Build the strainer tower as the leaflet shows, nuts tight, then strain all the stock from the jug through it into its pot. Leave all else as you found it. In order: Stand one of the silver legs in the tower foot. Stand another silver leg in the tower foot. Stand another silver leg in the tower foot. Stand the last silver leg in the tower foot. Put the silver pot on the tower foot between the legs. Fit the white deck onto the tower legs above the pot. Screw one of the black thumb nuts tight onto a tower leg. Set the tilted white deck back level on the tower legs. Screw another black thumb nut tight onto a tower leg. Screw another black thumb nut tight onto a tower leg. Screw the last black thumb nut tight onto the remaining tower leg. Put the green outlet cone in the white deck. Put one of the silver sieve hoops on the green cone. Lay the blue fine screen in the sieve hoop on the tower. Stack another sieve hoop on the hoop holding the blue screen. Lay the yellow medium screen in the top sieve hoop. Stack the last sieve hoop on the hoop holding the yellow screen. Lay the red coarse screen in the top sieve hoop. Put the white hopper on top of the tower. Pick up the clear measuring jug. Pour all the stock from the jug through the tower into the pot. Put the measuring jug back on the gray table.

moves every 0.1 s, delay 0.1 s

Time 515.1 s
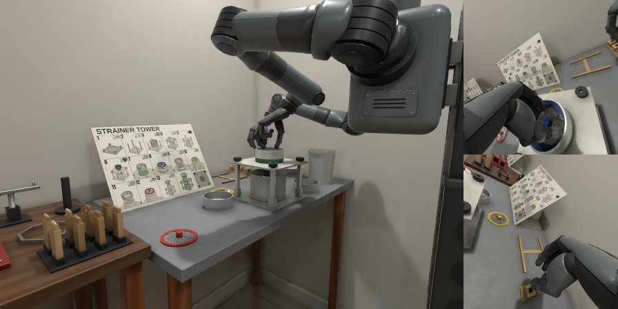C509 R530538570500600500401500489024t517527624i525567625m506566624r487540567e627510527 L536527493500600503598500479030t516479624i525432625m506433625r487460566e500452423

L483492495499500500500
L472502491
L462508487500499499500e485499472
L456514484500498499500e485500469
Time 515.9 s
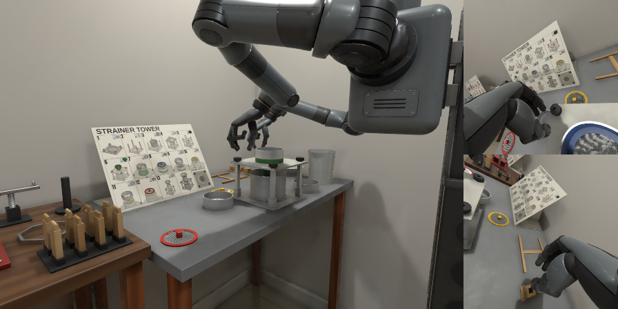C509 R530538570500600500401500489024t517527624i525567625m506566624r487540567e627510527 L509530484501600502599500485026t517474624i525432625m506433625r487460567e491452404

L460528482500484501500e495512489
L462530481500484500500e496512491
L464531480499484500500e497515494
L467531481499485501500e497517494
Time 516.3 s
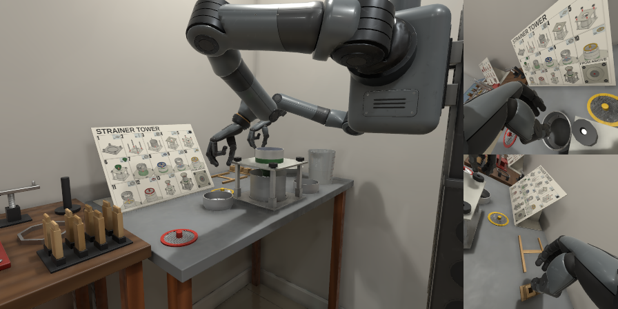C509 R530538570500600500401500489024t517527624i525567625m506566624r487540567e627510527 L491543477501600501600499509026t517474624i525432625m506433625r487460567e488457399

L471529484499487501500e498517496
L477524487499489500500e498513497
L485517490500492500500e499508499
L492509495
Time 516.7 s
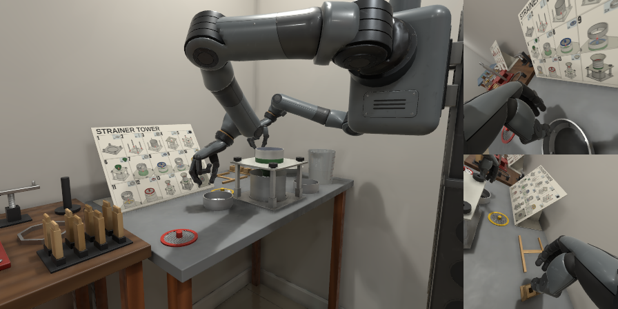C509 R530538570500600500401500489024t517527624i525567625m506566624r487540567e627510528 L478556470501600499596499529026t517474624i525432625m506433625r487460567e488465397

L498503498500499501500
hold
L500500500500500500500
hold
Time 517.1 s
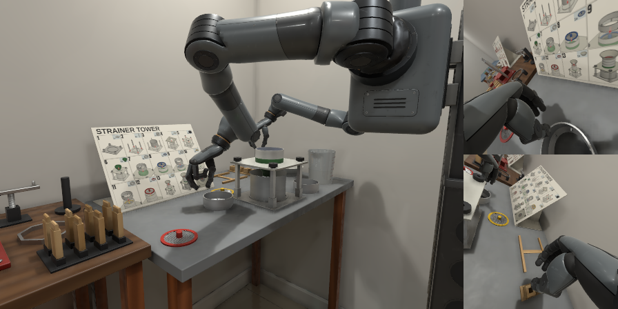C509 R530538570500600500401500489024t517527624i525567625m506566624r487540567e627510527 L476558468500600499594500533026t517474624i525432625m506433625r487460567e488466397

hold
L502507500
L504514501501500500500
L503518501
